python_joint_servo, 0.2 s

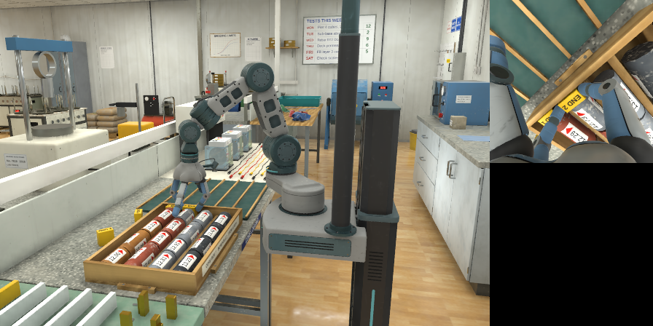R joints 56 -84 12 122 2 45 -63, 447 12 61, 4 0 -100, 0 100 0, 160, tips 0 -126 136, 30 0 159, 0 128 134, -30 0 159. Torso joints 551. Base. Camera -46 1262 537, 22 -94 -24, -97 -23 -1
arm.servo_j([0.981, -1.474, 0.204, 2.121, 0.029, 0.783, -1.095])
arm.gripper.move(0.160)
arm.move_thumb(0.000, -0.126, 0.136)
arm.move_index(0.030, 0.000, 0.159)
arm.move_middle(0.000, 0.128, 0.134)
arm.move_ring(-0.030, 0.000, 0.159)
torso.move(0.551)
base.move(0.000, 0.000, 0.000)

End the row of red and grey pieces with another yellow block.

arm.servo_j([1.010, -1.505, 0.224, 2.104, 0.029, 0.779, -1.094])
arm.move_index(0.015, 0.000, 0.153)
arm.move_ring(-0.014, 0.000, 0.153)
